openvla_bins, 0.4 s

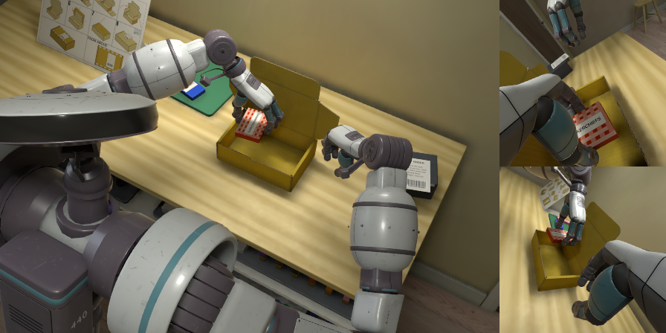R 222 -10 1551, -9 49 87, -36 -83 43, 29, tips 22 33 153, 30 83 155, 6 83 154. L 15 -125 1708, -2 63 77, -93 -30 22, 69, tips 22 -9 154, 30 -99 155, 6 -99 154. Base. Camera 2206, 3 -63 -78

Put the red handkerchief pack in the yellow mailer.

128 128 128 128 128 128 63 128 128 128 128 128 128 128 128 128 167 169 133 127 143 148 117 128 128 128 128 128 128 128 128 128 128 128 128
